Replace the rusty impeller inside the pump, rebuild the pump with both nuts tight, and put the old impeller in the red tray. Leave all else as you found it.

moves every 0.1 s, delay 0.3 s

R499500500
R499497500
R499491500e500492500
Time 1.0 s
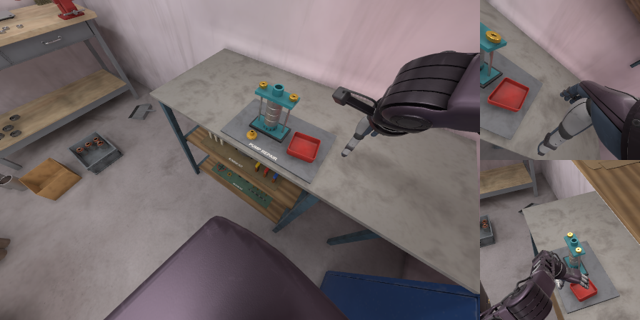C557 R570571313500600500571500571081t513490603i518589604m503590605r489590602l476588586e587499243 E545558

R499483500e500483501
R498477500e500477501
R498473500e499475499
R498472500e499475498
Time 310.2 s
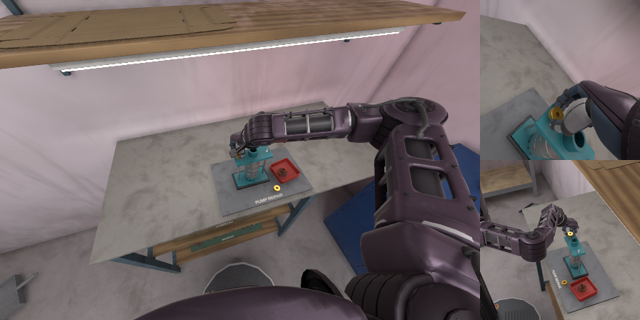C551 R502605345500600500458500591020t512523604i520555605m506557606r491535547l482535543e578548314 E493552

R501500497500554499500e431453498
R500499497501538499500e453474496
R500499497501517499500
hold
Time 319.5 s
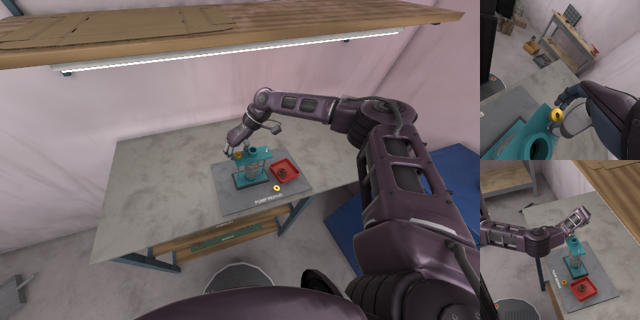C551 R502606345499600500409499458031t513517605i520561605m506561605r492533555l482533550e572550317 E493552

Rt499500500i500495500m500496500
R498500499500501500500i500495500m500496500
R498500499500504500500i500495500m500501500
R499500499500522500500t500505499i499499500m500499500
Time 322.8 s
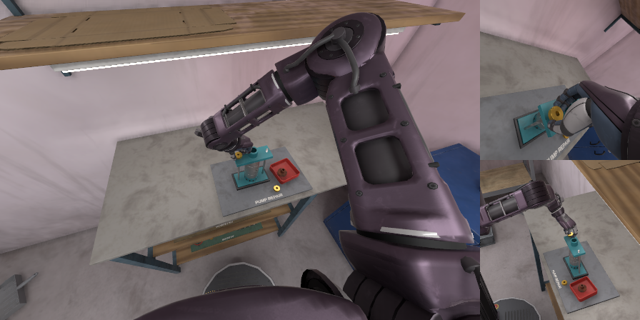C551 R502606345500600500559500581025t513521605i520558606m505558605r491536547l482535543e541522317 E493552

R500500499500447500500r500499505l500499504e567534497
R500499500501447500500m500499500r500499503e556530492
R500500500501447500500m500500501r500498504l500500502
R499500498500449500500r500498503l500500501
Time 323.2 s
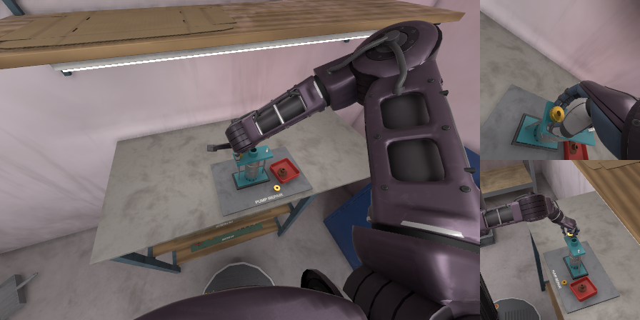C551 R502606345500600499491501600031t513517605i519561606m505561605r492535548l482533544e558524316 E493552

R498499499500460501500i501500499l500500501
R498498500500472501500r500500502
R499499500500478500500r500501502l501499503e489484499
R499499501500480500500e501501500
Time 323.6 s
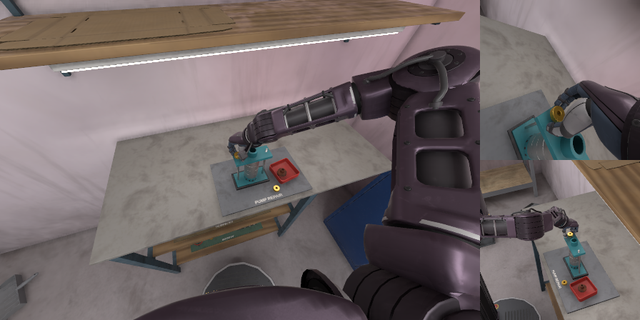C551 R502606345501600500426500567031t513517605i519561606m505561606r492533553l481533547e574529313 E493552

R499500500500479500500l500500501
R499500499500472500500l500500501e524550503
R500500499500464500500
R501500499500458500500
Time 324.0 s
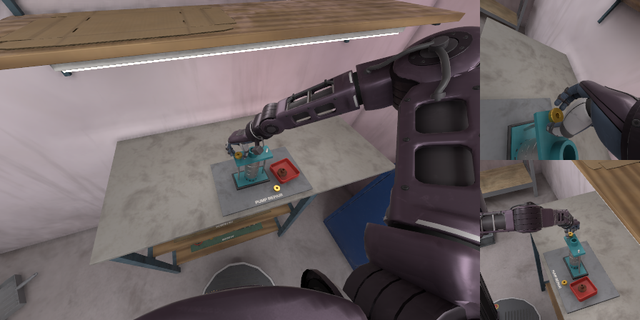C551 R502606346500600500409500541031t513517605i520561605m505561606r492534555l482532550e572524312 E493552

R499500498500452500500
R497499498500456501500
R497499498500474501500
R499499498501491500500
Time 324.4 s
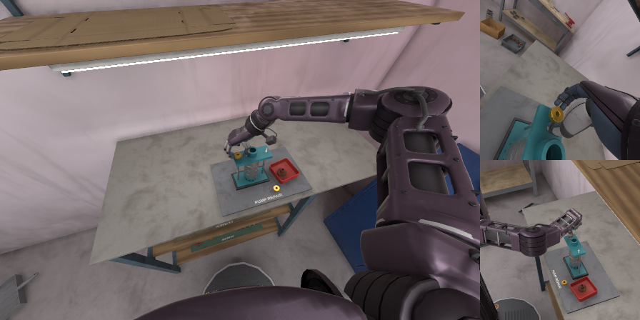C551 R502606345500600500401500489031t513517605i520561605m505561606r492534555l482532550e577543314 E493552

hold
hold
hold
R499500500t500505500i500497501m500496500
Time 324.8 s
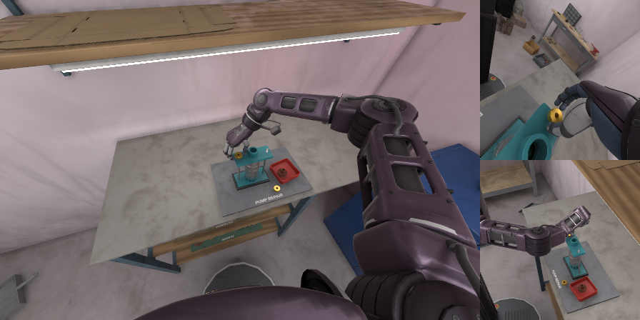C551 R502606345499600500409499458031t513517605i520561605m505561606r492534555l482532550e572549316 E493552

Rt500506500i500496501m500494500
R499500499t499506500i500495500m500494500
R499500498500501500500t499501500i500493500m500494500
Rt500500499i500493499m500499499
